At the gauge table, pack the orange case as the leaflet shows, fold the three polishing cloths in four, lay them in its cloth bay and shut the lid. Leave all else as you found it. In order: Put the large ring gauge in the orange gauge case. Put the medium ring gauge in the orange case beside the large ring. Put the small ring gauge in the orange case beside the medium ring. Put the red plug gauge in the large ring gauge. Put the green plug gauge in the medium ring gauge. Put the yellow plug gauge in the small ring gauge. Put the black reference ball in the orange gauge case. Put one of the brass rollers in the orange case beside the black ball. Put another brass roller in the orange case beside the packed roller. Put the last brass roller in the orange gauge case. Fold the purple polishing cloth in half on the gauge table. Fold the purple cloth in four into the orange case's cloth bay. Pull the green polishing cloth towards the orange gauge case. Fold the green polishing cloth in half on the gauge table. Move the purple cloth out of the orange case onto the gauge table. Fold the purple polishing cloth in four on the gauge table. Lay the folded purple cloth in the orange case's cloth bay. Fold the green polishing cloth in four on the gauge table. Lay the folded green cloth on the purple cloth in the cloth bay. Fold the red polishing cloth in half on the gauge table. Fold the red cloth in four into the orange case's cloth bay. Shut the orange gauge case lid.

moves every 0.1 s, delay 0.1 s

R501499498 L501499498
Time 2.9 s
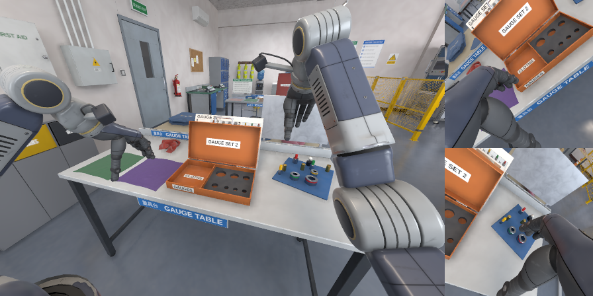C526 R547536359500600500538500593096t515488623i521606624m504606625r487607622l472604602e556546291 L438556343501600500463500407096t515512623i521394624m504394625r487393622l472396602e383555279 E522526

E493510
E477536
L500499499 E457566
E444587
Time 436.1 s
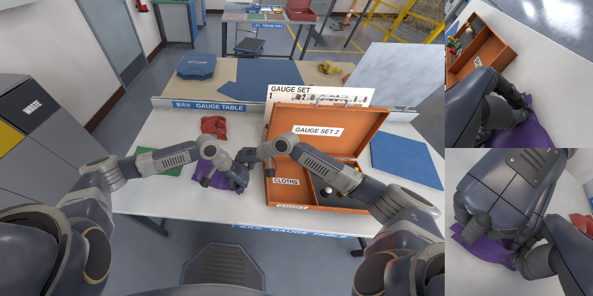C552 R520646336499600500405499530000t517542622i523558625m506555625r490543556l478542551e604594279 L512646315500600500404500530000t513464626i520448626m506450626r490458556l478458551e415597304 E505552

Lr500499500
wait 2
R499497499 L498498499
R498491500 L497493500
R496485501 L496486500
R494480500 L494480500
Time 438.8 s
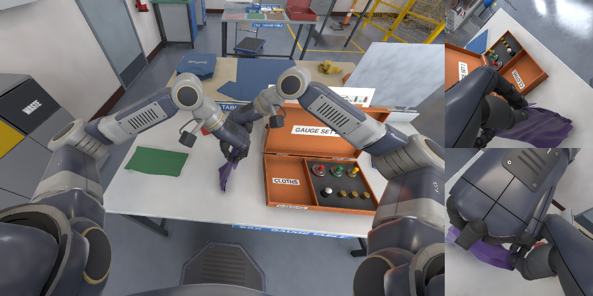C552 R511597339501600500402501521000t517543622i523558625m506555625r490543556l478542551e599568297 L507597318500600500402500520000t513463625i520448626m506450626r490457556l478458551e411572313 E505552

R509476499500498500500e502489500 L512476499500498500500
R511476499500498500500e503489499 L513477498500497500500
R513477499500498500500 L515479497
R514479498500497500500 L516482497500498500500
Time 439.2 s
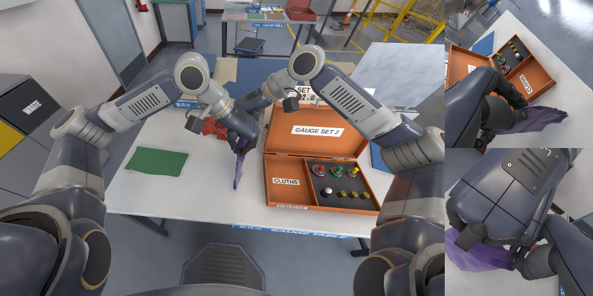C552 R515587339501600500401501517000t518543622i523558625m506555625r490543556l478542551e600563297 L511587317500600500401500516000t513463625i520448626m506450626r490457556l478458551e416565317 E505552

R514483497 L516485497500498500500
R514487497500498500500 L516489497500498500500
R515491497 L516492497
R515494496500499500500 L516495496501499500500
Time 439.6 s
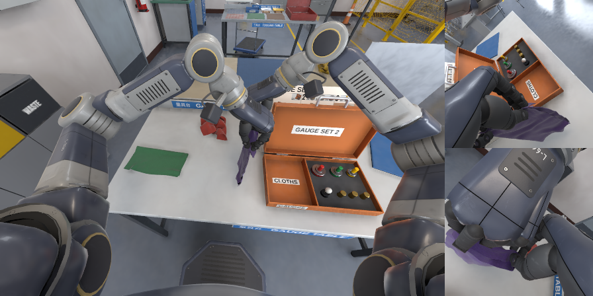C552 R521579339500600500401500513000t518543622i523558625m506555625r490543556l478542551e602560295 L519580317500600500401500513000t513463625i520448626m506450626r490457556l478458551e423559320 E505552

R516497496e508500492 L517498496501498500500
R517498496500499499500e509500491 L518499496
R519499495500498499500e508500492 L519499495500499499500
R520498495 L520498495500499499500e517493503
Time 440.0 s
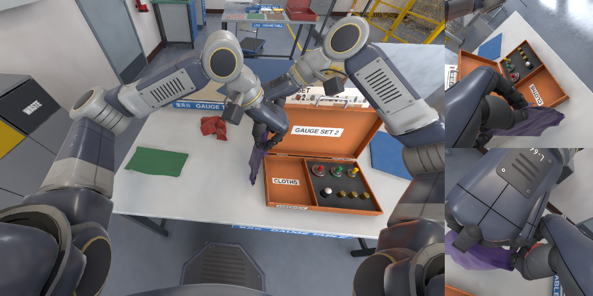C552 R529578337501600500401501512000t518543622i523558625m506555625r490543556l478542551e605561291 L526579315499600500401499512000t513463625i520448626m506450626r490457556l478458551e430557322 E505552

R521498495500499500500 L521497495e520492503
R522499494 L522498494500499500500e521495503
R523500494500499500500e509507489 L523500494e521497503
R523499495 L523499495e521495501
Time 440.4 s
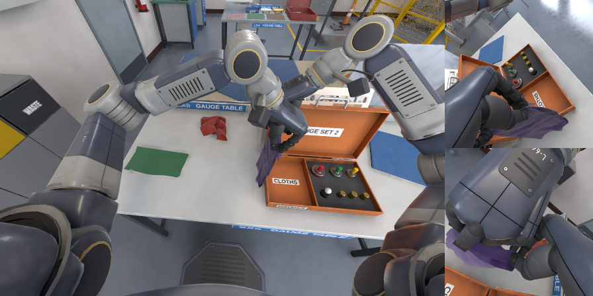C552 R538578336500600500401500510000t518543622i523558625m506555625r490543556l478542551e610562286 L536579314500600500401500510000t513463625i520448626m506450626r490457556l478458551e439555323 E505552

R522498495 L522499495500499499500
R522498495 L522498495
R521499495 L521499495
R521499495 L521499495
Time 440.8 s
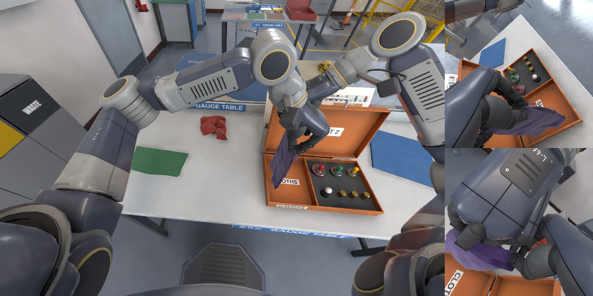C552 R549576334500600500400500509000t518543622i523558625m506555625r490543556l478542551e614563281 L547578312500600499400500509000t513463625i520448626m506450626r490457556l478458551e448552323 E505552

R521500495e506500490 L520500495
R520501496e505500491 L520500495
R520501496500499499500e505500491 L520501496
R520501496 L520501497
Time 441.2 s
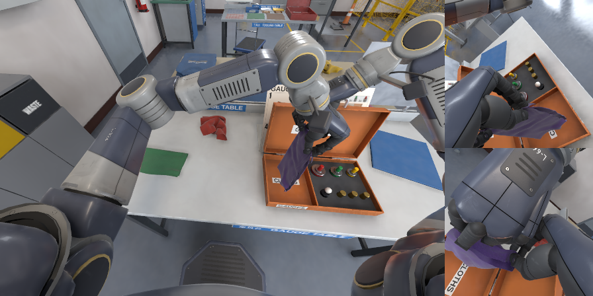C552 R559577332500600500400500509000t518543622i523558625m506555625r490543556l478542551e616565276 L556578310500600499400500509000t513463625i520448626m506450626r490457556l478458551e457551323 E505552

R520502497 L520502497e521496495
R520502497 L520502497
R521502497e505495490 L520502497
R520502498e507488486 L520503498
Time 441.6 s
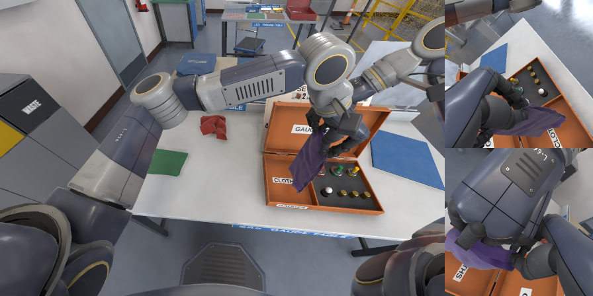C552 R568577331501600500400501509000t518543622i523558625m506555625r490543556l478542551e618565272 L566578309500600500400500509000t513463625i520448626m506450626r490457556l478458551e466549321 E505552

R518503498e505494489 L518503498
R515503498e502501495 L515503498
R511501499e501501497 L511501498
R507501499e501500497 L507501499
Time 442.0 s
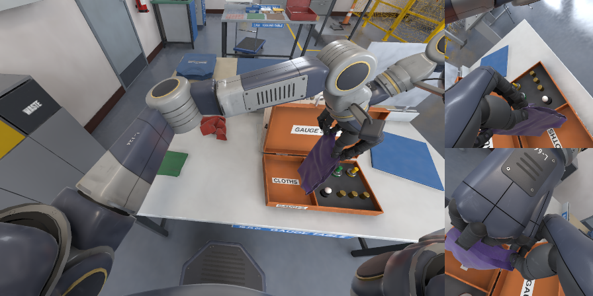C552 R577579331501600500400501509000t518543622i523558625m506555625r490543556l478542551e620563267 L574581309500600500400500509000t513463625i520448626m506450626r490457556l478458551e474550318 E505552

hold
hold
R499499499 L499499499
L499499499
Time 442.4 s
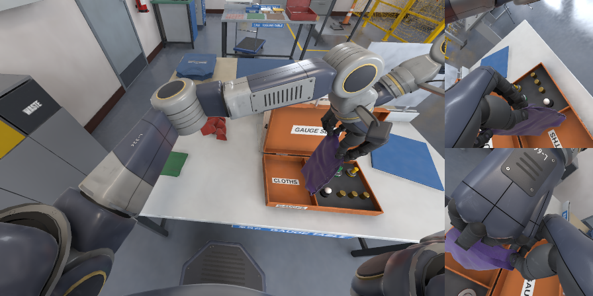C552 R579580331501600500400501509000t518543622i523558625m506555625r490543556l478542551e621563266 L577581309500600500400500509000t513463625i520448626m506450626r490457556l478458551e476550317 E505552

hold
hold
hold
hold
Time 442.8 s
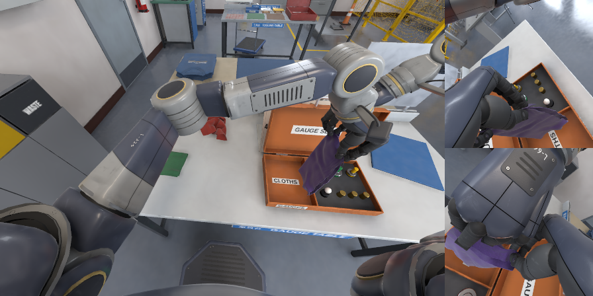C552 R579580331501600500400501509000t518543622i523558625m506555625r490543556l478542551e621563266 L577581309500600500400500509000t513463625i520448626m506450626r490457556l478458551e476550317 E505552

hold
hold
hold
hold
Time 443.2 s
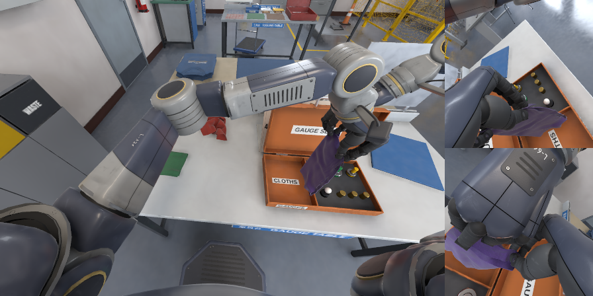C552 R579580331501600500400501509000t518543622i523558625m506555625r490543556l478542551e621563266 L577581309500600500400500509000t513463625i520448626m506450626r490457556l478458551e476550317 E505552

hold
hold
hold
hold
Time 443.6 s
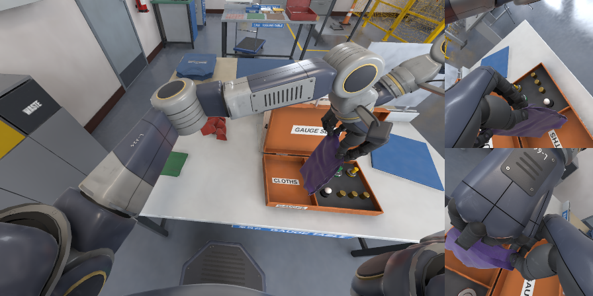C552 R579580331501600500400501509000t518543622i523558625m506555625r490543556l478542551e621563266 L577581309500600500400500509000t513463625i520448626m506450626r490457556l478458551e476550317 E505552

hold
hold
hold
hold
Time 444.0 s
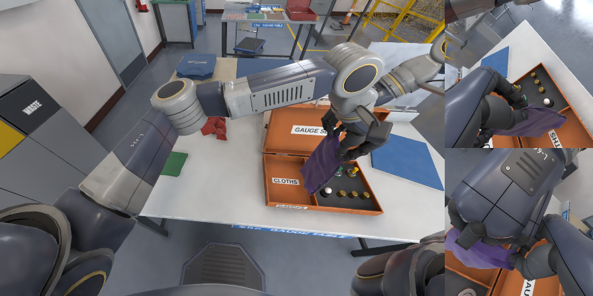C552 R579580331501600500400501509000t518543622i523558625m506555625r490543556l478542551e621563266 L577581309500600500400500509000t513463625i520448626m506450626r490457556l478458551e476550317 E505552

hold
R500502499 L500502499
R502505500500500501500 L502505499
R503509500500501501500 L504509500
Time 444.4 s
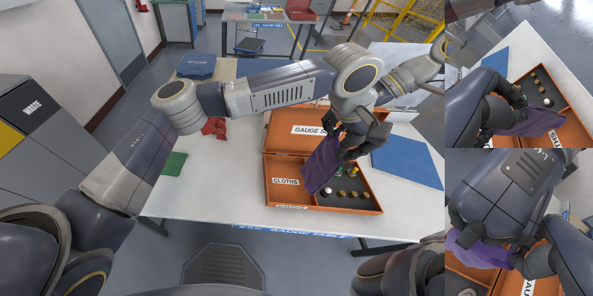C552 R579581331501600500400501509000t518543622i523558625m506555625r490543556l478542551e621564266 L577582309500600500400500509000t513463625i520448626m506450626r490457556l478458551e476550317 E505552

R504512500 L505511500501499500500
R503513501500500500500 L504513500
R501512501 L501513500500500500500
R500513500 L500513501
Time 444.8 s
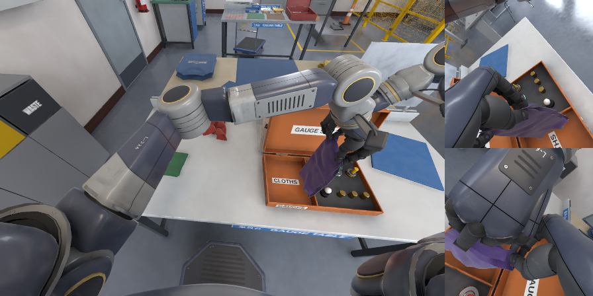C552 R581586331500600500400500509000t518543622i523558625m506555625r490543556l478542551e620568265 L579588309500600500400500509000t513463625i520448626m506450626r490457556l478458551e478553317 E505552

R499513500 L499513501
R499513500e500505498 L499513500
R499512499 L499512499
R497511499 L497512499
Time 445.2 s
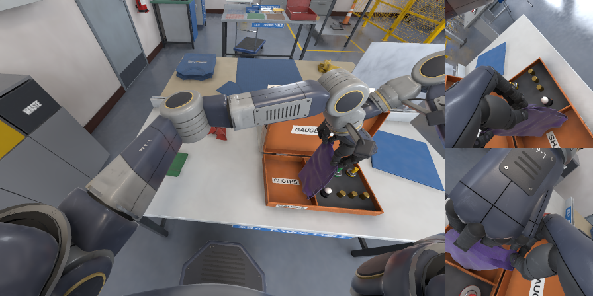C552 R582592332500600500400500509000t518543622i523558625m506555625r490543556l478542551e621570264 L580593310500600500400500509000t513463625i520448626m506450626r490457556l478458551e478556317 E505552

R494510499 L494510500
R490510500 L490510500
R488509500 L488510500
R487509500 L487509500
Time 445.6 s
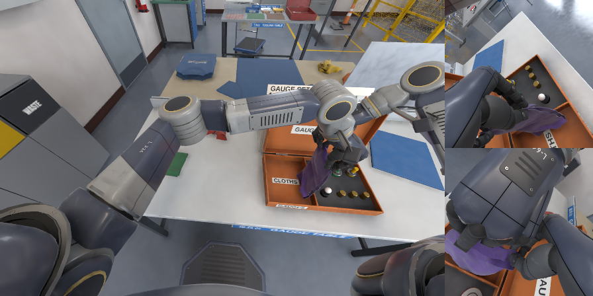C552 R579597332500600500400500509000t518543622i523558625m506555625r490543556l478542551e620573264 L578598310500600500400500509000t513463625i520448626m506450626r490457556l478458551e475559318 E505552

R487509500 L487508500e490503504
R488509500 L487509500e489502504
R488509500 L488509500
R488509500 L489509499
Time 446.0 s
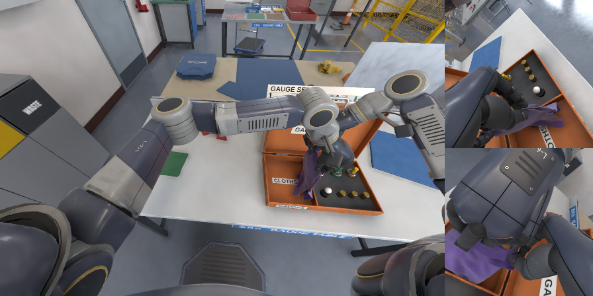C552 R575601332500600500400500509000t518543622i523558625m506555625r490543556l478542551e619576265 L572602311500600500400500509000t513463625i520448626m506450626r490457556l478458551e470561320 E505552

R489508500 L489509500
R489508499e499503500 L489509499
R489509499 L488509499
R489509499 L488509500
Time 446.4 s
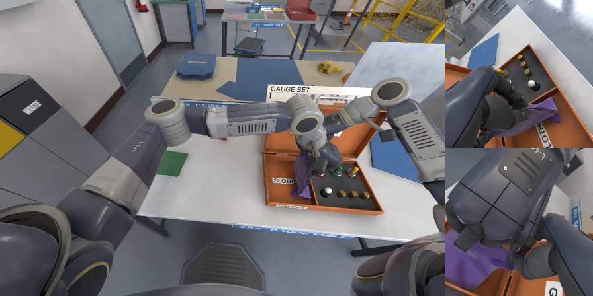C552 R570605333500600500400500509000t518543622i523558625m506555625r490543556l478542551e618578265 L568607311500600500400500509000t513463625i520448626m506450626r490457556l478458551e465564321 E505552

R489509500 L489509500
R489509500 L489509499
R489509500 L489509500
R489508499 L489509499
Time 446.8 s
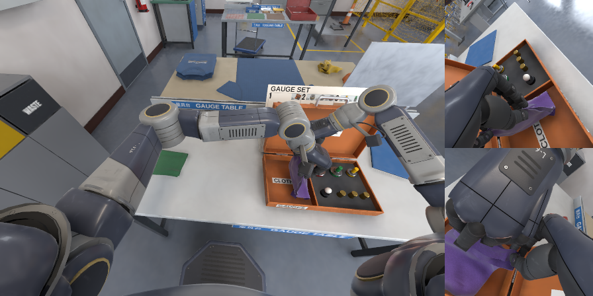C552 R565610333500600500400500509000t518543622i523558625m506555625r490543556l478542551e617581266 L563611311500600500400500509000t513463625i520448626m506450626r490457556l478458551e460567322 E505552

R488508499 L488509500
R488509500 L488508499
R489509500 L489509500
R489508499 L489509500e490501501
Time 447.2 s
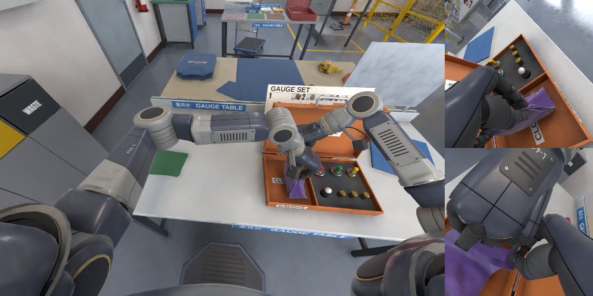C552 R561614333500600500400500509000t518543622i523558625m506555625r490543556l478542551e616584267 L559615311500600500400500509000t513463625i520448626m506450626r490457556l478458551e456570322 E505552

R489508499 L489508500e489501501
R489508500 L489508499e490504500
R488509500 L489509499e491507499
R488509499 L488509500
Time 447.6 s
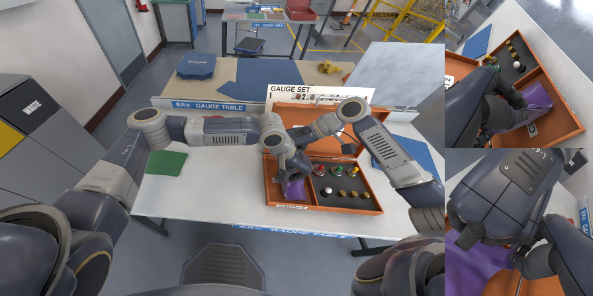C552 R556618334500600500400500509000t518543622i523558625m506555625r490543556l478542551e614586268 L554619311500600500400500509000t513463625i520448626m506450626r490457556l478458551e451571322 E505552

R489508499 L488509500500500501500
R489508500e498502503 L488508499
R489508500 L488508500
R489507500 L490508500
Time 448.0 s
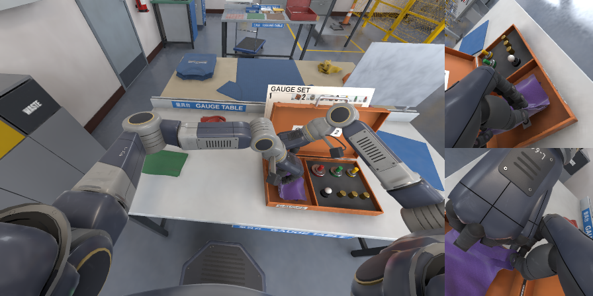C552 R552623334500600500400500509000t518543622i523558625m506555625r490543556l478542551e613588269 L550623312499600500400499509000t513463625i520448626m506450626r490457556l478458551e447574322 E505552

R490507499 L491507500
R493505499 L493505499
R495503499 L495503499
hold
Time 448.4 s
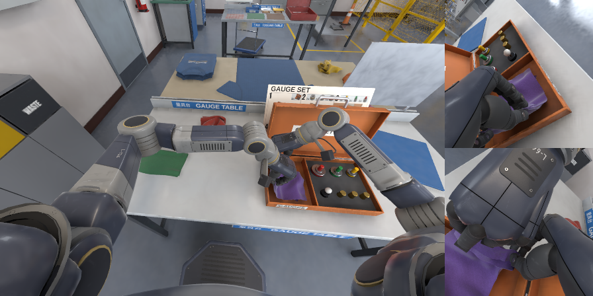C552 R548626334500600500400500509000t518543622i523558625m506555625r490543556l478542551e612590270 L546627312499600500400499509000t513463625i520448626m506450626r490457556l478458551e443576321 E505552

hold
L499499499
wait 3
R503496499 L503496499
R507493499 L507493499
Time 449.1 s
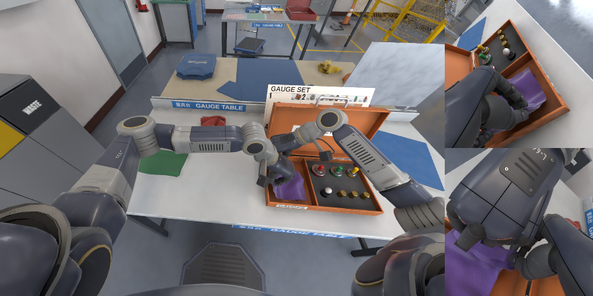C552 R548626334500600500400500509000t518543622i523558625m506555625r490543556l478542551e612590270 L546627312499600500400499509000t513463625i520448626m506450626r490457556l478458551e443576321 E505552

R511490499 L511491498500500499500
R514488499 L513489498
R514487498 L514487498
R514487498 L514486499e514489502
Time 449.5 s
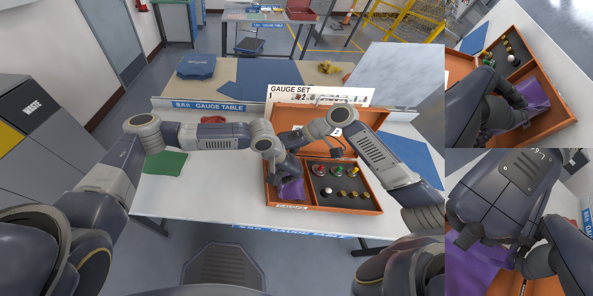C552 R553621334500600500400500509000t518543622i523558625m506555625r490543556l478542551e613588269 L551623312500600500400500509000t513463625i520448626m506450626r490457556l478458551e447575322 E505552

R514487499 L514487499
R513487499e505490499 L513487499
R513487498e505489499 L513486498
R513486498 L513486498
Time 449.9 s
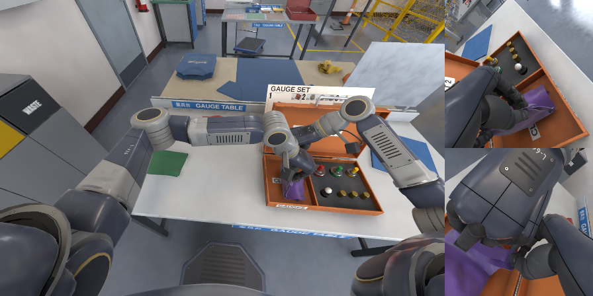C552 R560616333500600500400500509000t518543622i523558625m506555625r490543556l478542551e615585267 L558617312500600500400500509000t513463625i520448626m506450626r490457556l478458551e454571322 E505552

R512485498 L512486498
R512485499 L512485498
R512486499 L512484499
R511485499 L512485499
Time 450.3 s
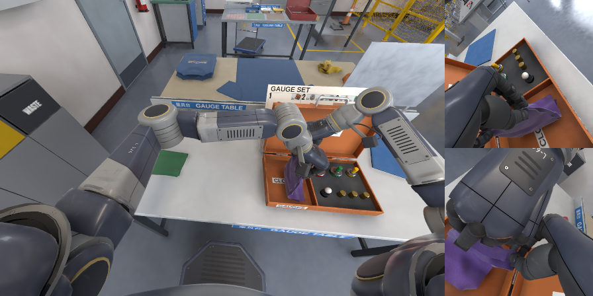C552 R566610333500600500400500509000t518543622i523558625m506555625r490543556l478542551e617581266 L564611311500600500400500509000t513463625i520448626m506450626r490457556l478458551e460567322 E505552

R511484498 L511485498
R511484498 L511484498
R511484498 L511484498
R511484498e503488501 L511484498
